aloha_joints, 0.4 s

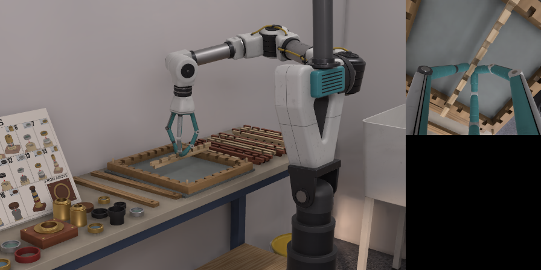R joints 104 27 -104 94 -87 80 64, 538 -29 71, 8 -4 -100, -100 -4 -8, 7, tips 0 -15 199, 4 6 197, -5 6 197. Torso joints 308. Base. Camera -865 1458 689, 64 -72 -26, -75 -66 0
[1.808, 0.466, -1.819, 1.635, -1.523, 1.395, 1.111, 0.04, 0.000, -0.015, 0.199, 0.004, 0.006, 0.197, -0.005, 0.006, 0.197, 0.308, 0.000, 0.000, 0.000]

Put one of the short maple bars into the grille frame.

[1.802, 0.462, -1.819, 1.638, -1.531, 1.384, 1.137, 0.00, 0.000, -0.004, 0.196, -0.003, -0.001, 0.194, 0.001, -0.001, 0.194, 0.308, 0.000, 0.000, 0.000]
